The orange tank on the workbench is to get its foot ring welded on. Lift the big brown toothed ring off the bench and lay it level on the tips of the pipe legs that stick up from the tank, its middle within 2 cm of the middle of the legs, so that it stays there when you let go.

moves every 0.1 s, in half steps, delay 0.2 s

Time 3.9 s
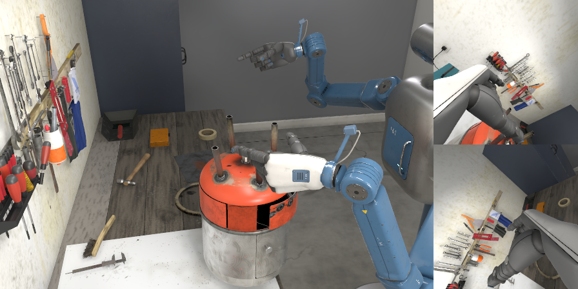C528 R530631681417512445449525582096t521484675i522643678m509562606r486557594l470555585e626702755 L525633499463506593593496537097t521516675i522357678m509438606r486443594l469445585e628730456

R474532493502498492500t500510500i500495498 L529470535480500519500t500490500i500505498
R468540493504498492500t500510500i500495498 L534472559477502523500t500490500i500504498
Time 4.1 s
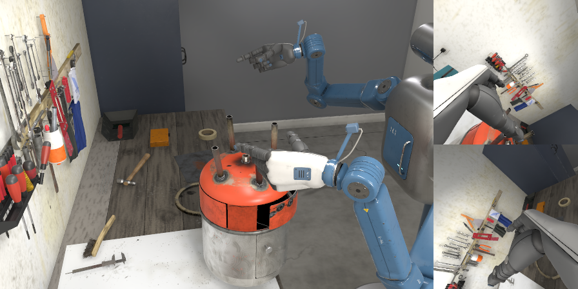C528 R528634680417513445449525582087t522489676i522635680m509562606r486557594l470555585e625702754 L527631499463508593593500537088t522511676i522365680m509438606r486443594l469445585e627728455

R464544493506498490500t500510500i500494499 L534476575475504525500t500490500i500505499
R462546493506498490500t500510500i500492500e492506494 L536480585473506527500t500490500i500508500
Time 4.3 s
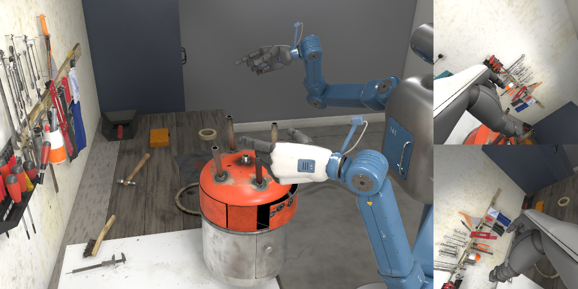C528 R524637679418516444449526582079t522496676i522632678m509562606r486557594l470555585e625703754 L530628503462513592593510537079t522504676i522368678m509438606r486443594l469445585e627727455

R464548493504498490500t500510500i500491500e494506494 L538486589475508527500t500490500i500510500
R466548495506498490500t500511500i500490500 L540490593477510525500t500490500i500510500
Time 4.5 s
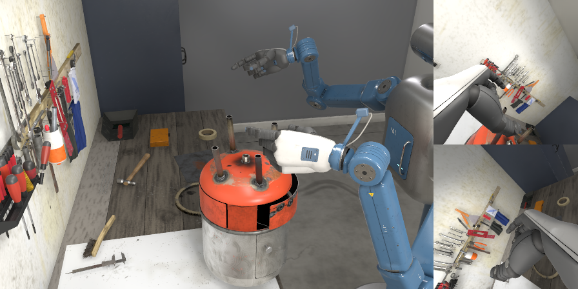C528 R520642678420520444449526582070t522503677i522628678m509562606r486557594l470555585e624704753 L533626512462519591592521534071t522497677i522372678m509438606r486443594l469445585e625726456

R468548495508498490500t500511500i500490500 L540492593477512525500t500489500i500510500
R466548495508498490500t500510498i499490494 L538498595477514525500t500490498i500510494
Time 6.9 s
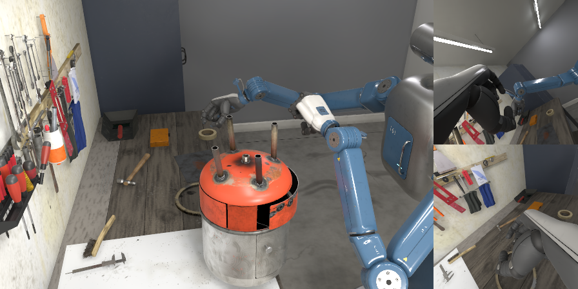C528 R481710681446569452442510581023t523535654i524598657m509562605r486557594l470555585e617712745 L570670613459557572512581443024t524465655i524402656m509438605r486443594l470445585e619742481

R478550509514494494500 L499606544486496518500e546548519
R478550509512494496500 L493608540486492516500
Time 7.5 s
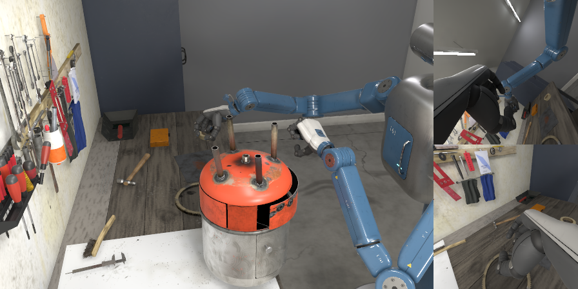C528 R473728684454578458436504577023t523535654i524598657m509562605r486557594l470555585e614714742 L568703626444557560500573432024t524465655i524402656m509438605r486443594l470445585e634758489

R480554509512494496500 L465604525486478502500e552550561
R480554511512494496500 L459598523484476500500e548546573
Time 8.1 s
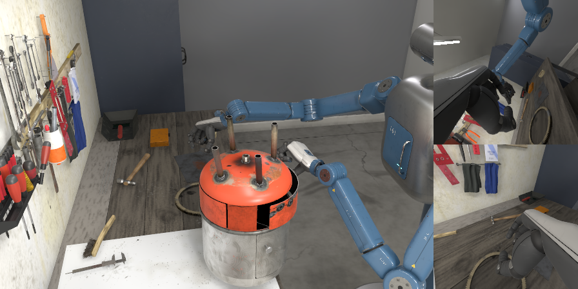C528 R467746688462586465430499572023t523535654i524598657m509562605r486557594l470555585e611717738 L555735633432563538514562423024t524465655i524402656m509438605r486443594l470445585e648771507

R480554513508494496500e484504484 L437582524482472490500
R482554512506496498500 L433578524484474490500
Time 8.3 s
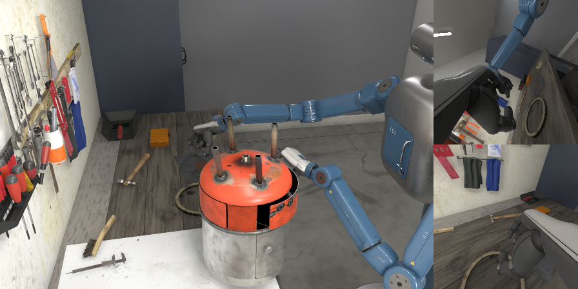C528 R465752690465588467429498570023t523535654i524598657m509562605r486557594l470555585e610718736 L549745635431566528522557421024t524465655i524402656m509438605r486443594l470445585e650773516

R482556512504498498500 L429574524484474488500
R482556512 L425572524482474488500e452480571
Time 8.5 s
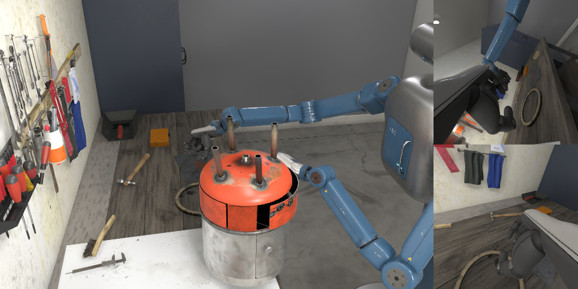C528 R463758691468589468427498568023t523535654i524598657m509562605r486557594l470555585e609718735 L542754637431570518531551420024t524465655i524402656m509438605r486443594l470445585e651774525

R482556512 L423568528482474486500e411460542
R482556510 L417564528484476486500e385442525
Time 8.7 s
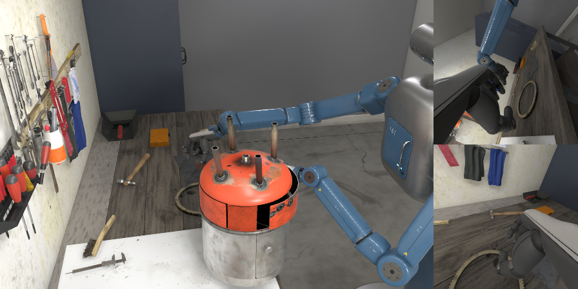C528 R461764693469590468426498567023t523535654i524598657m509562605r486557594l470555585e608720733 L535762640433574508540544420024t524465655i524402656m509438605r486443594l470445585e648773533

R480556509 L415562530486476486500e375430527
R480556511 L411558532486478486500e371416535
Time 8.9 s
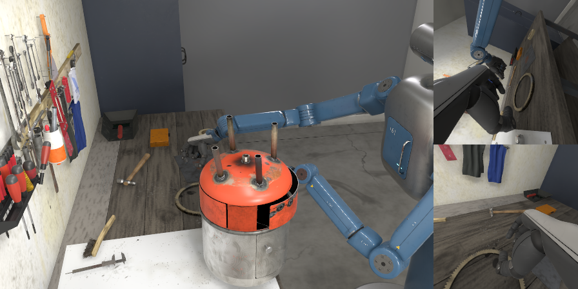C528 R459770694469590468426498567023t523535654i524598657m509562605r486557594l470555585e607721731 L527770642437577496549537421024t524465655i524402656m509438605r486443594l470445585e637768536

R480556511 L411556534486478484500e373404547
R482550506 L415546532488480484500e385400557
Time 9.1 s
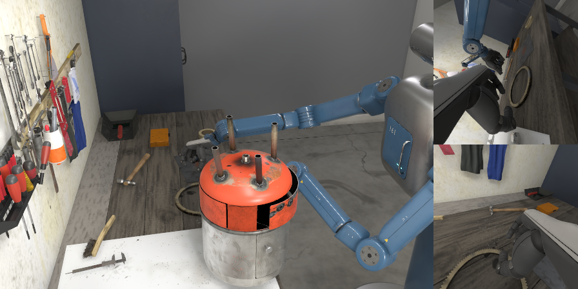C528 R456777695469590468426498567023t523535654i524598657m509562605r486557594l470555585e606723729 L518777645441580487557530424024t524465655i524402656m509438605r486443594l470445585e625760539

R484544504 L423540530490484486500e404402564
R486534502 L435530526492488490500e426410562
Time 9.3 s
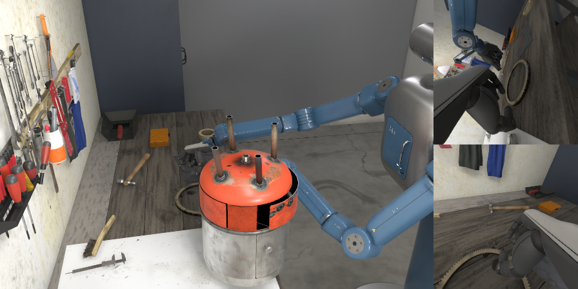C528 R454783696469590468426498567023t523535654i524598657m509562605r486557594l470555585e605725726 L509783649447582478564522427024t524465655i524402656m509438605r486443594l470445585e613750545

R488526502 L446520519496490492500e445422559
R492516498 L462510513498492494500e465440547
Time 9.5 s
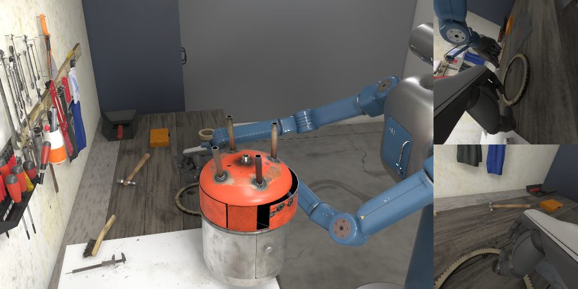C528 R452788697469590468426498568023t523535654i524598657m509562605r486557594l470555585e603726724 L502788651452583471569515430024t524465655i524402656m509438605r486443594l470445585e606742552

R496510498 L476504507e477460533
R500502500 L488498502502498498500e486476518
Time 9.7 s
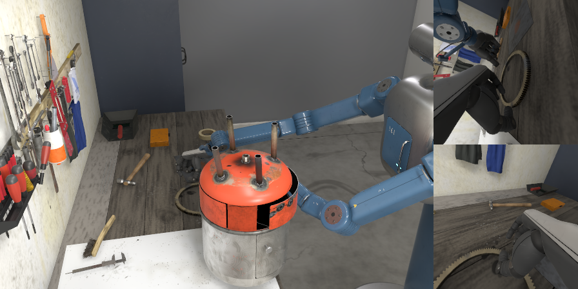C528 R451790697469589468426498568023t523535654i524598657m509562605r486557594l470555585e603726723 L498790653454583468571513431024t524465655i524402656m509438605r486443594l470445585e604738555

L498496498e494488510
hold
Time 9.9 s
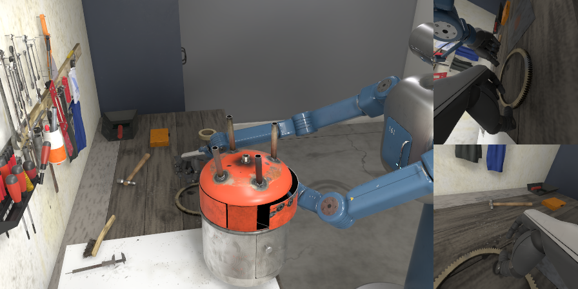C528 R450792697468589468426498568023t523535654i524598657m509562605r486557594l470555585e602727722 L495791654456583466573511433024t524465655i524402656m509438605r486443594l470445585e601733558

hold
hold
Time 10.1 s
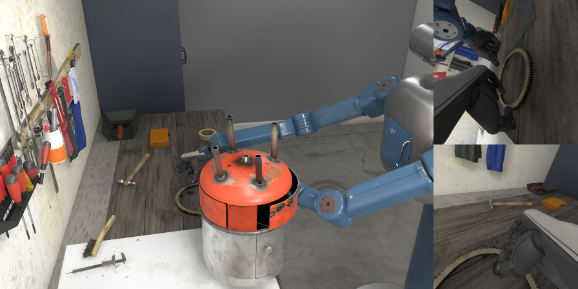C528 R450792697468589469427498568023t523535654i524598657m509562605r486557594l470555585e602727722 L495791654457584467573511433024t524465655i524402656m509438605r486443594l470445585e601733558

hold
R504494498
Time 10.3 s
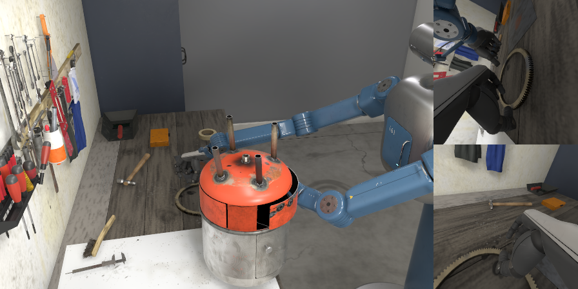C528 R450792697468589469427498568023t523535654i524598657m509562605r486557594l470555585e602727722 L495791654457584467573511433024t524465655i524402656m509438605r486443594l470445585e601733558

R504492496 L502494496
hold
R504496498
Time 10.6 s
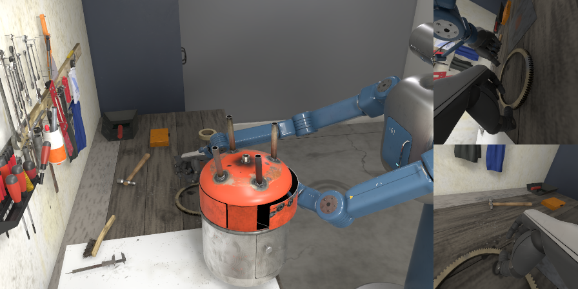C528 R450792697468589469427498568023t523535654i524598657m509562605r486557594l470555585e602727722 L494791654457584467573511433024t524465655i524402656m509438605r486443594l470445585e600733558

hold
hold
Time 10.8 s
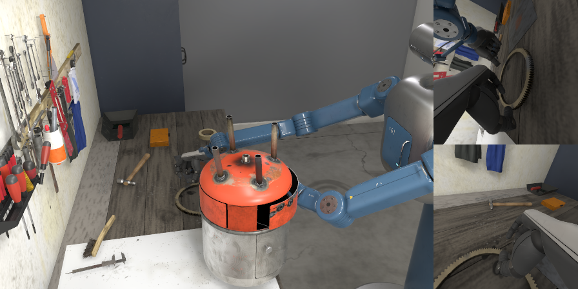C528 R450791697468589469427498568023t523535654i524598657m509562605r486557594l470555585e602727722 L494791653457584467573511433024t524465655i524402656m509438605r486443594l470445585e600733557

R496508494500498500500 L504508502500498502500e494486514
R490520490500496500500 L504522506500496502500e488478518
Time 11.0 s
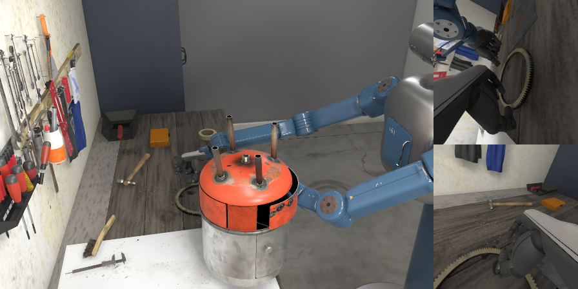C528 R450791697468589469427498568023t523535654i524598657m509562605r486557594l470555585e602727722 L494791653457584467573511433024t524465655i524402656m509438605r486443594l470445585e600733557

R490536488500492500500 L504534506500494500500e489474526
R494542492500492502500 L502540502500494498500e493476530
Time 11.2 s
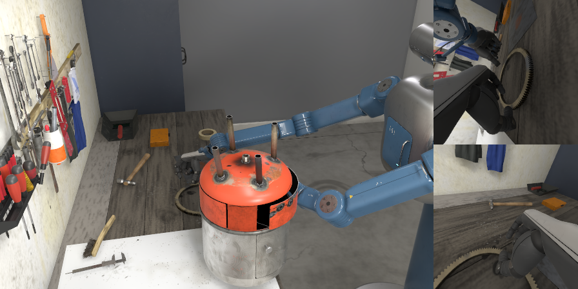C528 R449794696469589468426498567023t523535654i524598657m509562605r486557594l470555585e601727720 L495793654457584466574512434024t524465655i524402656m509438605r486443594l470445585e599731558

R500540498 L502534500500494500500e497480528
R504532498502498502500 L504528498e499486524
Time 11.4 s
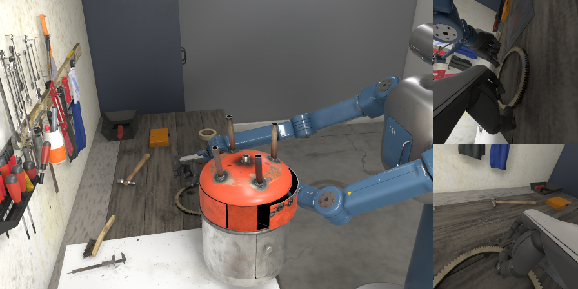C528 R448798696470589467423498564023t523535654i524598657m509562605r486557594l470555585e600728718 L495797654458584465576511436024t524465655i524402656m509438605r486443594l470445585e598729560

R504524498 L506520498e498488518
R504516498 L504514496e498490514
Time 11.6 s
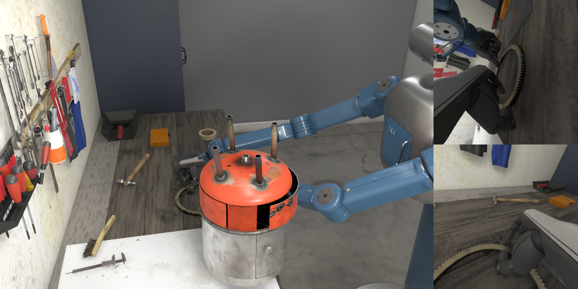C528 R448802696470589467423498564023t523535654i524598657m509562605r486557594l470555585e600729717 L495801655458584464577511437024t524465655i524402656m509438605r486443594l470445585e598728562

R504510498500500500500 L502508498e498492516
R504504500 L502504498
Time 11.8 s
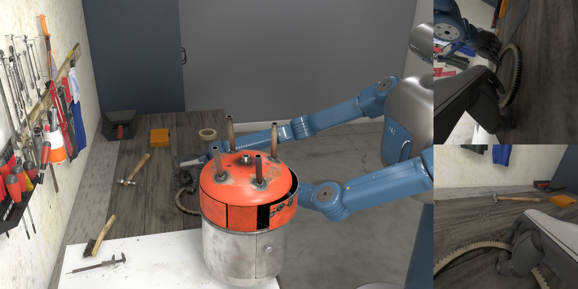C528 R448804695470589467423497563023t523535654i524598657m509562605r486557594l470555585e600729716 L495803654458583464577511437024t524465655i524402656m509438605r486443594l470445585e598728562

R502502500
hold
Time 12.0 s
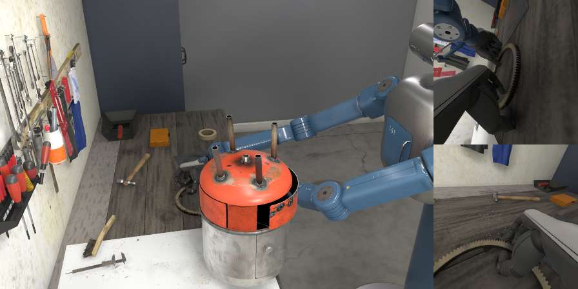C528 R448805695470589467423497563023t524535654i524598657m509562605r486557594l470555585e600730716 L495803654458584464577511437024t523465654i524402656m509438605r486443594l470445585e598727562

hold
R502502498t500499501 L502502498
Rt500502501i500498500 L502504498t501498501i500502500
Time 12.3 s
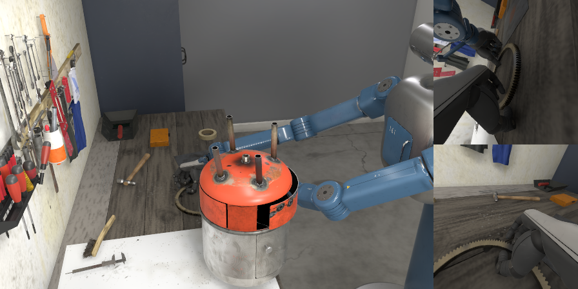C528 R448805696470589467423498563023t524535654i524598657m509562605r486557594l470555585e599730715 L495803654458584464577511437024t523465654i524402656m509438605r486443594l470445585e598727562

Rt500505501i500495500 Lt501495501i500505500
Ri500495500
Rt500504500i501495500 Li501505500
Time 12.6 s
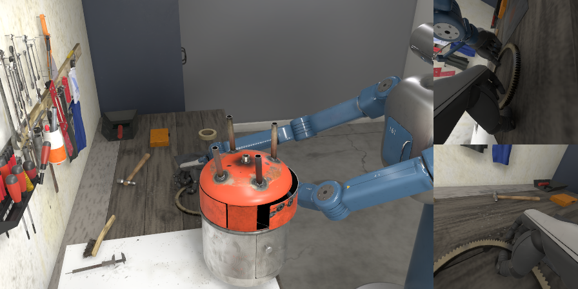C528 R448805696470589467423498563021t525536654i524596657m509562605r486557594l470555585e599730715 L495803655458584464577511437021t522463654i524404656m509438605r486443594l470445585e598727563

Ri501495500 Lt502498500i501505500
Rt499502500i500494500 Li501505500
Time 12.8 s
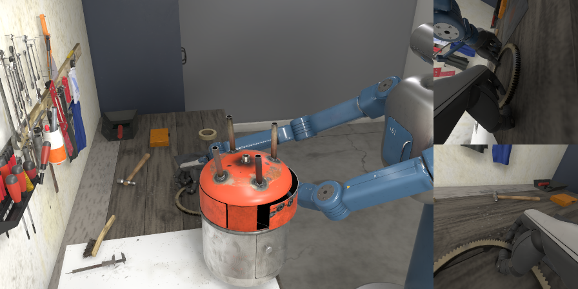C528 R448805695470589467423498563017t525539654i524593657m509562605r486557594l470555585e599730715 L495803655458584464577511437017t522461654i524407657m509438605r486443594l470445585e598727563

R502502498t499502501i500495500 Lt502498500i500505500
Rt499503501i500495500 L502502498t502497501i500505500
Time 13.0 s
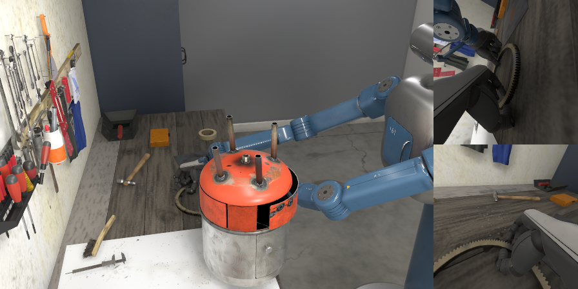C528 R448805695470589467423498563014t525540654i525590657m509562605r486557594l470555585e599730715 L495803654458584464577511437014t523460654i525410657m509438605r486443594l470445585e598727563

Rt499504501i501494500 Lt502497501i501505500
Rt499504500i501494499 Lt502496501i501505500
